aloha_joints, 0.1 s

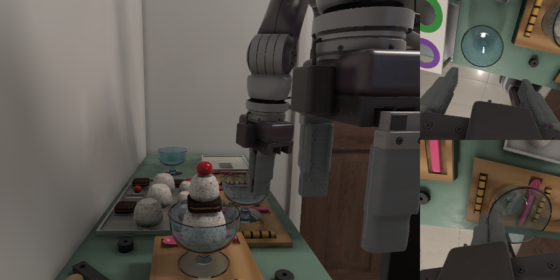R joints -56 55 25 62 -7 41 38, 343 197 98, 3 -8 -100, 39 -92 9, 6. L joints 46 27 32 94 1 27 -41, 326 462 174, 1 0 -100, 10 -99 1, 94. Torso joints 808. Base. Camera 448 701 272, -3 -98 -18, -100 3 1
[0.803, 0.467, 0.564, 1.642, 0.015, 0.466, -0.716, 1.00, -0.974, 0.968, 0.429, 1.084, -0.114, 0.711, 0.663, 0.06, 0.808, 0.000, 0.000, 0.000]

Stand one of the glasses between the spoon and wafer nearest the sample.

[0.803, 0.467, 0.564, 1.643, 0.015, 0.466, -0.717, 1.00, -0.975, 0.974, 0.430, 1.082, -0.117, 0.707, 0.667, 0.00, 0.808, 0.000, 0.000, 0.000]
